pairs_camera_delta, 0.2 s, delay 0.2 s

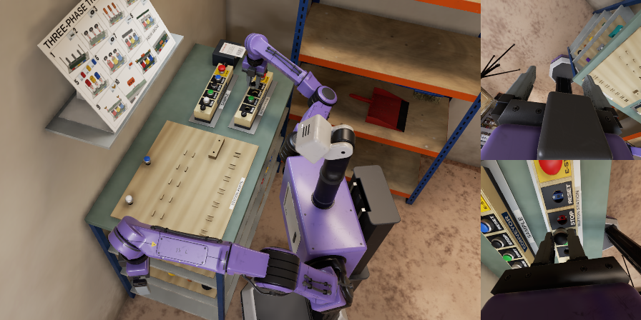R 56 -326 1802, -3 59 81, 94 29 -18, 28. L -251 294 1111, -3 59 81, -11 -80 58, 94. Base. Camera 1397, 3 -59 -81

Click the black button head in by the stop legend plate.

R: position x=+9 y=+5 z=+26 rotation rx=+0.3 ry=+0.2 rz=-0.1 grip=-10 | L: position x=+0 y=+0 z=+0
